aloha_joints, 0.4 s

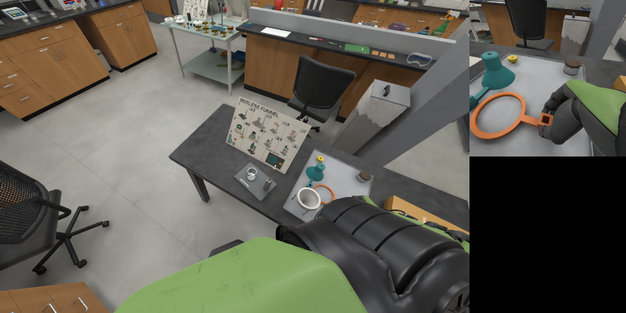R joints -43 54 49 23 117, 143 -628 34, 33 33 -88, 52 -84 -12, 18, tips 15 31 124, 23 63 126, 5 64 125, -10 42 56. Torso joints 821. Base. Camera 117 -26 804, 53 -20 -83, -35 -94 0
[-0.750, 0.936, 0.856, 0.408, 2.034, 0.19, 0.015, 0.031, 0.124, 0.023, 0.063, 0.126, 0.005, 0.064, 0.125, -0.010, 0.042, 0.056, 0.821, 0.000, 0.000, 0.000]

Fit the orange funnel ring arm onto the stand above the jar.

[-0.813, 0.998, 0.874, 0.496, 2.037, 0.03, 0.019, 0.066, 0.108, 0.021, 0.045, 0.118, 0.005, 0.047, 0.117, -0.010, 0.043, 0.056, 0.821, 0.000, 0.000, 0.000]
